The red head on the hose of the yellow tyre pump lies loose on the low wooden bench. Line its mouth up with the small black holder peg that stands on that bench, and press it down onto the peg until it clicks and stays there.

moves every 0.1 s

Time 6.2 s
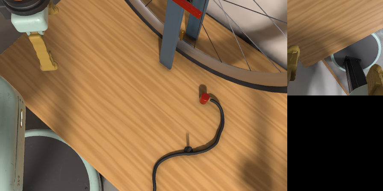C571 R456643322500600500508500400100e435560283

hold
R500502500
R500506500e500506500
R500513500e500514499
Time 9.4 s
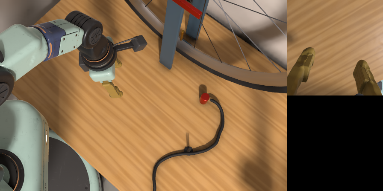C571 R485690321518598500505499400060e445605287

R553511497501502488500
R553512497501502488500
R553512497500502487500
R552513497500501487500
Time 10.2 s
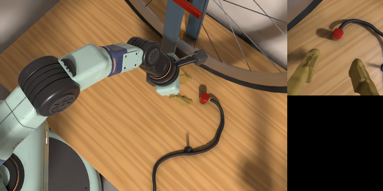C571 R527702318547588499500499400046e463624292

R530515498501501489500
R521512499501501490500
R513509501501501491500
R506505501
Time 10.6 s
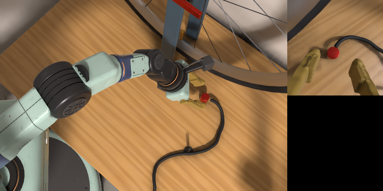C571 R535707318558581499498500400046e467631293

R502502501
hold
hold
R506507500
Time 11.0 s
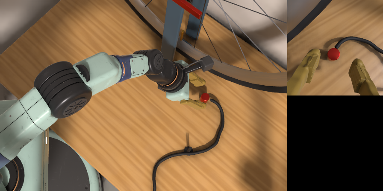C571 R536708318559581499498500400046e467632294

R512515501
R515520501
R515519500
R512515500
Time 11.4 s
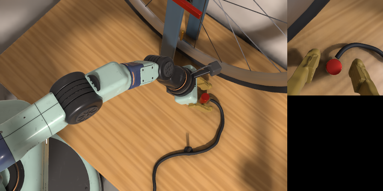C571 R542716318558581499498500400046e470642294

R509511500
R505506500
hold
hold
R500500500500500500460
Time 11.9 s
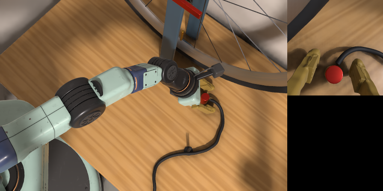C571 R543718319558581499498500400046e471648293

R500500500500500500460
R500500500500500500460
hold
hold
R500500499500500500466
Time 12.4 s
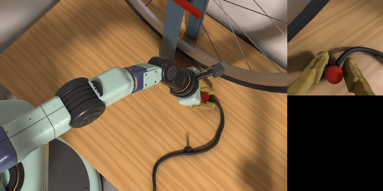C571 R543718319559581499498500400018e471648293

hold
R500500500
hold
hold
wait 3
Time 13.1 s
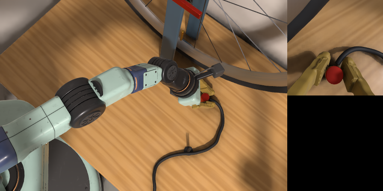C571 R543718319559581499498500400017e471648293

R500485499
R498470497500501500500
R492464486500502500500
R486467474500503500500
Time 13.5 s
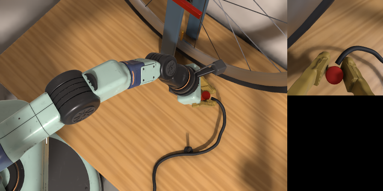C571 R541706315559581498497501400017e470637292

R479479462499505500500
R475492455499506500500
R474500454499506501500
R475502458499505501500
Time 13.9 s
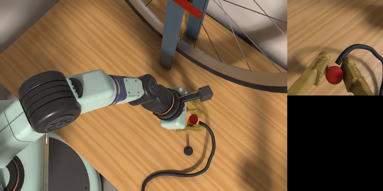C571 R531702297559581494490500401017e465620284

R478502465499505501500
R483502471500506501500
R488502480500505500500
R492502487499503500500
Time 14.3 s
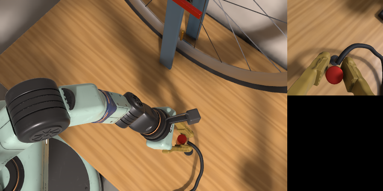C571 R525703286558581491483501401017e463614280

R496501494499502500500
hold
hold
hold
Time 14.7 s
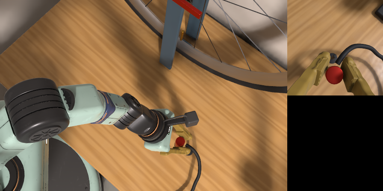C571 R524703285558581489482500402017e463614280

R507500498
R514500496
R517500496
R514500497
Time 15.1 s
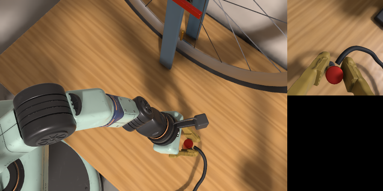C571 R530703284558581489482500402017e465616279

R510500498
R506502499
R502504500
R500506500
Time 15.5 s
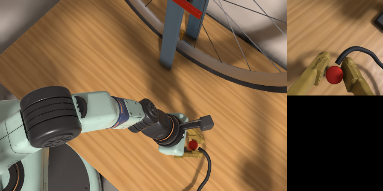C571 R532705284558581489482500402017e467618278

R500507500
R500508500
R500507500
R499507500
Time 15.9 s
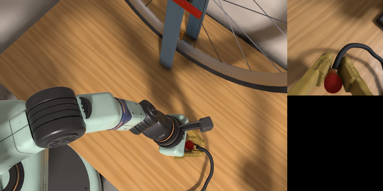C571 R533707283559580489482500402009e468620279

R498507500
R498508500
hold
R499506500
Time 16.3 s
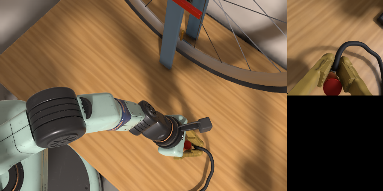C571 R532708283559580489482500402005e468620279

hold
hold
R500503500
R500502500
